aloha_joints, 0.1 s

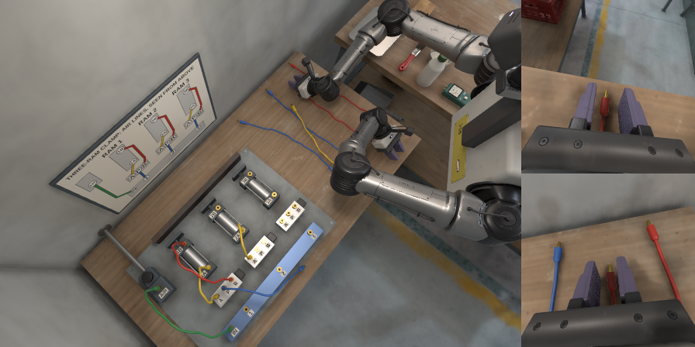R joints 75 39 -106 96 17 -77 -71, 627 -267 39, 72 -39 -57, -47 -88 0, 25. L joints 80 -7 -119 99 131 -79 67, 191 -55 40, -74 36 -57, 44 90 0, 32. Torso joints 286. Base. Camera 584 500 1170, 7 -30 -95, -97 -24 0
[1.401, -0.119, -2.083, 1.735, 2.290, -1.371, 1.164, 0.34, 1.305, 0.682, -1.844, 1.679, 0.298, -1.346, -1.233, 0.26, 0.286, 0.000, 0.000, 0.000]

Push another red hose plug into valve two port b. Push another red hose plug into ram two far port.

[1.382, -0.129, -2.104, 1.711, 2.276, -1.362, 1.148, 0.20, 1.286, 0.678, -1.847, 1.658, 0.283, -1.320, -1.222, 0.20, 0.285, 0.000, 0.000, 0.000]
